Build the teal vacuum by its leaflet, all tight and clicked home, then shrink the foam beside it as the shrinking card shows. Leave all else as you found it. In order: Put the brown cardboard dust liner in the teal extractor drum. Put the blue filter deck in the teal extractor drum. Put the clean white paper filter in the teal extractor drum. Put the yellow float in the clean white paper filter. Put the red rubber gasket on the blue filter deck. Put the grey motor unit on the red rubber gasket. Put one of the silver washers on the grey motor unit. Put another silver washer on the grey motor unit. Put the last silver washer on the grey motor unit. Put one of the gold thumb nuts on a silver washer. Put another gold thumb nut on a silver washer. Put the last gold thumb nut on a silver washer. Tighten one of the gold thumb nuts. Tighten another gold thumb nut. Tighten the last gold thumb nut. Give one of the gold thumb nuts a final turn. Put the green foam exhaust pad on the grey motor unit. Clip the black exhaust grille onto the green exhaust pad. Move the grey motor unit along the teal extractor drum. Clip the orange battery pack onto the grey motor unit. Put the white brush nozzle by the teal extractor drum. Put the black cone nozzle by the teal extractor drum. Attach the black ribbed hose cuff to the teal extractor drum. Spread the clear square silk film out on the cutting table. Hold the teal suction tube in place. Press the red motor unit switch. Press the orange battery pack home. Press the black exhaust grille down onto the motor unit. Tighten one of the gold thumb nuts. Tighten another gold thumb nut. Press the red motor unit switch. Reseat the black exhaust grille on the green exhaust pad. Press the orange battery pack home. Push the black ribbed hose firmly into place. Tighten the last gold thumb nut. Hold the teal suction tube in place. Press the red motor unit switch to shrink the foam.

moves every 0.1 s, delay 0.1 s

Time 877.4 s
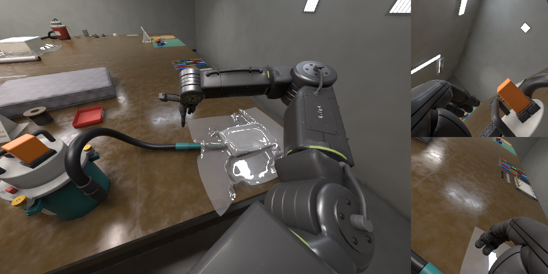C543 R477580363483599499489500599064t513501604i520578606m506578606r492534555l482533550e564536335 L361564286519577561478564427081t513510603i518412605m504411605r489410602l477415587e382562180 E461543

hold
hold
hold
hold
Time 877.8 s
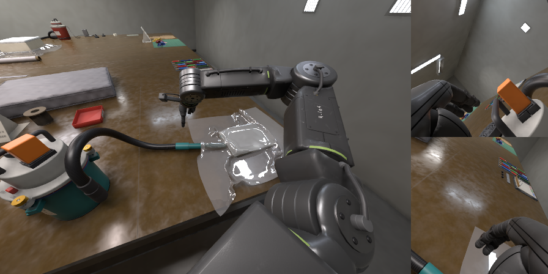C543 R477580363483599499489500599064t513501604i520578606m506578606r492534555l482533550e564536335 L361564286519577561478564427081t513510603i518412605m504411605r489410602l477415587e382562180 E461543

hold
hold
hold
hold
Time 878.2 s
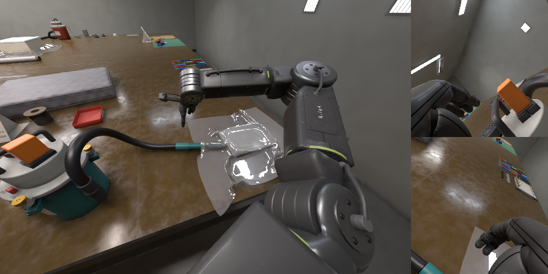C543 R477580363483599499489500599064t513501604i520578606m506578606r492534555l482533550e564536335 L361564286519577561478564427081t513510603i518412605m504411605r489410602l477414587e382562180 E461543

hold
hold
hold
hold
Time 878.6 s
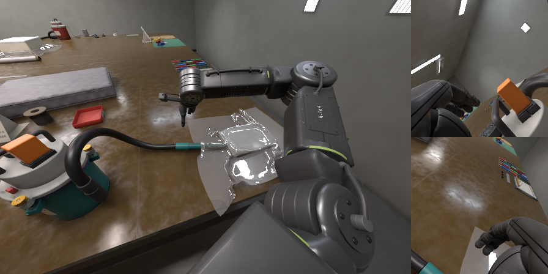C543 R477580363483599499489500599064t513501604i520578606m506578606r492534555l482533550e564536335 L361564286519577561478564427081t513510603i518412605m504411605r489410602l477414587e382562180 E461543

done
